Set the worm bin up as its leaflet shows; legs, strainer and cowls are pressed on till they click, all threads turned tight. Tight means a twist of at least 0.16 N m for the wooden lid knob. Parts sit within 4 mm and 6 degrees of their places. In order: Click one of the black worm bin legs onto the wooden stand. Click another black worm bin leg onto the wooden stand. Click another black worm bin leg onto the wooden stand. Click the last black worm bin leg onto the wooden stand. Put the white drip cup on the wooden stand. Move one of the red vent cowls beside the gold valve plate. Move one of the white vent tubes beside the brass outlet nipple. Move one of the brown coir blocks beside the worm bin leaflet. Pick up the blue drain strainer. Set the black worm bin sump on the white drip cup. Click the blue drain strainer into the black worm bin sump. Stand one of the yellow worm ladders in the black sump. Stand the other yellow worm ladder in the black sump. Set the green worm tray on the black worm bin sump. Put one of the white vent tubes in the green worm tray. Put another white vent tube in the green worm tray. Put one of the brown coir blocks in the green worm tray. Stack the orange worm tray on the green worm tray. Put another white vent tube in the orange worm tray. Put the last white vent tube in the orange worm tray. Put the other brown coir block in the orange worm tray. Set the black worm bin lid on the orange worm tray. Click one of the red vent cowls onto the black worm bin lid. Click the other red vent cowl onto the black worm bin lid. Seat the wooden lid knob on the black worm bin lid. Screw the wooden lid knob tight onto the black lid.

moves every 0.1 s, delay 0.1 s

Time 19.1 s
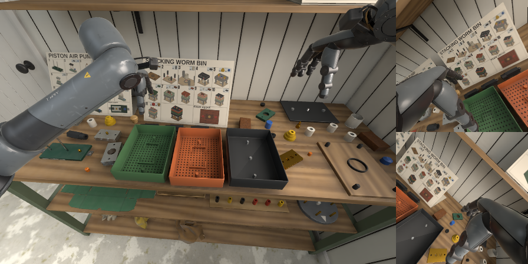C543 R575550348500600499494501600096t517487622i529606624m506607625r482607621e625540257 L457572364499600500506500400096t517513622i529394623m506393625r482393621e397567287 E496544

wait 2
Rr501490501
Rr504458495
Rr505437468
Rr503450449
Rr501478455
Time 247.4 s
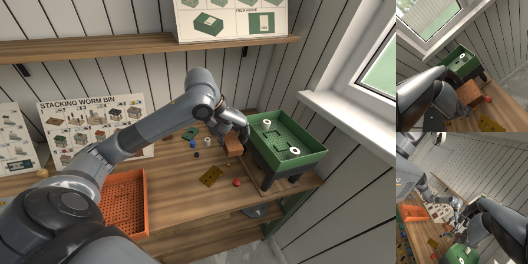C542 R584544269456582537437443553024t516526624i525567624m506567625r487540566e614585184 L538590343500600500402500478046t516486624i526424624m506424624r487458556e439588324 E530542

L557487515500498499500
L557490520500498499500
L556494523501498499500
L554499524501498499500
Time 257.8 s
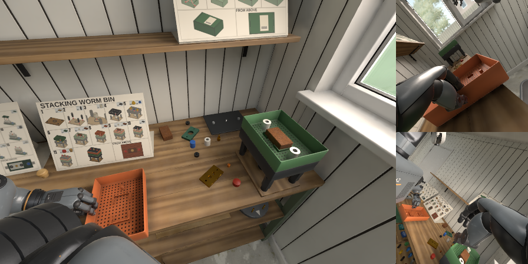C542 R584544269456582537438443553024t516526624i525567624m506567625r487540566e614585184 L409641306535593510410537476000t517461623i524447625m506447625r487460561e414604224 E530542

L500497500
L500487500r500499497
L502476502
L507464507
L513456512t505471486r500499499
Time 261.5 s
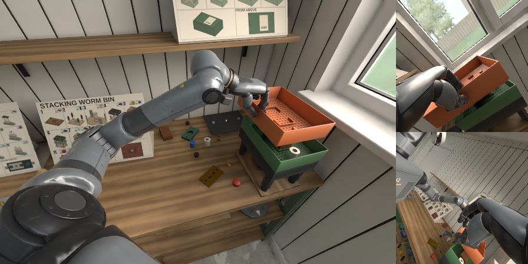C542 R584544269456582537438443553024t516526624i525567624m506567625r487540566e614585184 L551574353535593509410536476000t517461623i524447625m506447625r487458557e436582326 E530542

L509506498
L503501499
hold
hold
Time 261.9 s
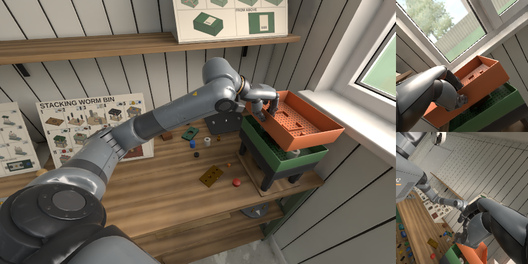C542 R584544269456582537438443553024t516526624i525567624m506567625r487540566e614585184 L555577353536593509410537476000t517461623i524447625m506447625r487458557e438583326 E530542

L499503499501501497500t506471486i499517492m500515492r500499499
L499507499502501496500
L499510499
L499509499501501497500
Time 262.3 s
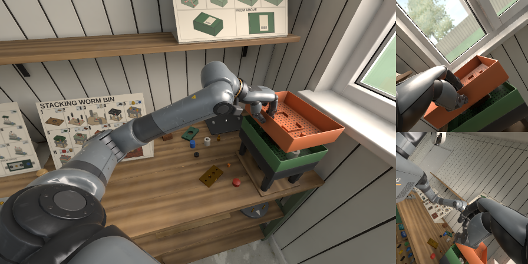C542 R584544269456582537438443553024t516526624i525567624m506567625r487540566e614585184 L555579352538592511411540477000t517461623i524447625m506448625r486457556e437585325 E530542

L500508499501501497500
L500505499501500497500
hold
hold
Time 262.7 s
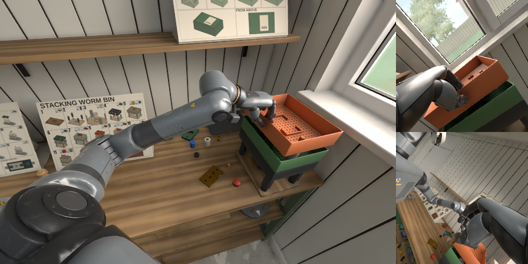C542 R584544269456582537438443553024t516526624i525567624m506567625r487540566e614585184 L555582352541591511412542478000t517461623i524447625m506448625r486457556e435588323 E530542

hold
hold
L500500500
L500503500501501500500
L500505500
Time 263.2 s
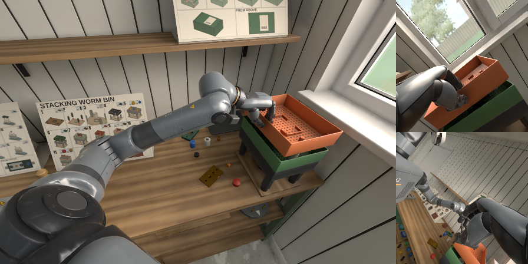C542 R584544269456582537438443553024t516526624i525567624m506567625r487540566e614585184 L555583352541591511412542478000t517461623i524447625m506448625r486457556e435588323 E530542

L499505500501500500500
L499504499501500500500
L500504499
L500505500
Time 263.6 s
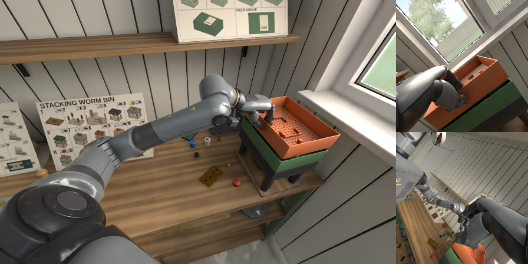C542 R584544269456582537438443553024t516526624i525567624m506567625r487540566e614585184 L555585352540591512411541479000t517461623i524447625m506448625r486457556e435588322 E530542

L500505500
L499504500
L499504499
hold
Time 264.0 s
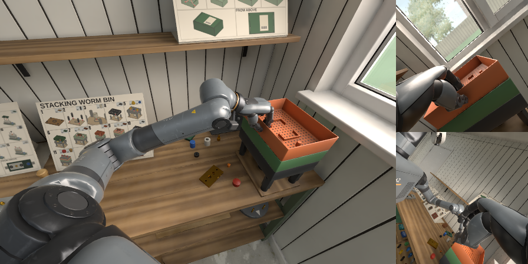C542 R584544269456582537438443553024t516526624i525567624m506567625r487540566e614585184 L555588352540591512411542479000t517461623i524447625m506448625r486457556e434589322 E530542

hold
L500499500
hold
hold
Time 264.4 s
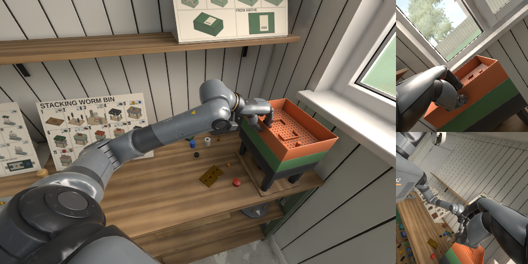C542 R584544269456582537438443553024t516526624i525567624m506567625r487540566e614585184 L555587352540591512411541479000t517461623i524447625m506448625r486457556e435589322 E530542

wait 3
L500499500500500500500t503484494i499510496m500508496
Lt500498500i500501500m500501500
Lt500501500i500499500m500499500
L500498500t500501500i500499500m500498500
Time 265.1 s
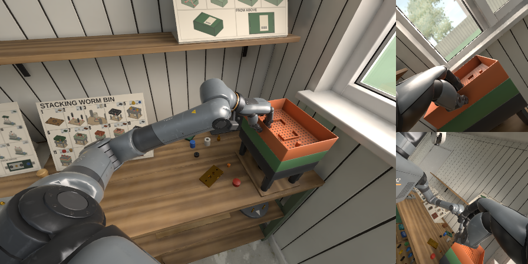C542 R584544269456582537438443553024t516526624i525567624m506567625r487540566e614585184 L555587352539591512411541479001t517463624i524446625m506447626r486457556e435589322 E530542

L500490500t500501499i500498499m500498499
L500480500t500502499i500498499m500498499
L500469500t500507500i501492500m500491500r500501503
L500463500t500513500i501487501m500486500r500501505
